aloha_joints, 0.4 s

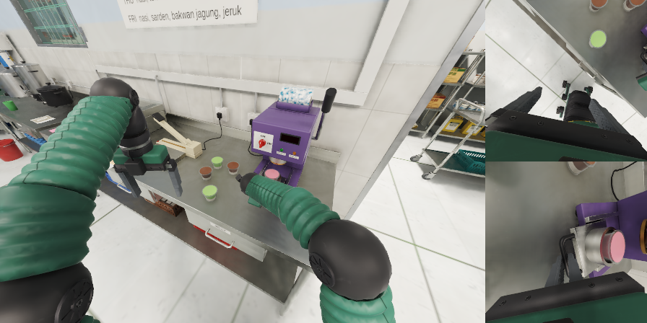R joints -17 25 4 95 -43 44 -13, 615 -115 55, 51 -28 -81, 71 -39 58, 12. L joints 3 13 -3 61 1 106 -6, 451 232 277, 0 0 -100, 0 -100 0, 110. Torso joints 475. Base. Head -2 37. Camera 121 -2 627, 80 -3 -60, -3 -100 0
[0.045, 0.221, -0.059, 1.068, 0.014, 1.854, -0.099, 1.00, -0.301, 0.431, 0.070, 1.660, -0.747, 0.763, -0.227, 0.11, 0.475, 0.000, 0.000, 0.000, -0.032, 0.639]

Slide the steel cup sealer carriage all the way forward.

[0.045, 0.222, -0.059, 1.068, 0.014, 1.853, -0.099, 1.00, -0.383, 0.346, 0.077, 1.788, -0.772, 0.788, -0.107, 0.00, 0.475, 0.000, 0.000, 0.000, -0.032, 0.639]
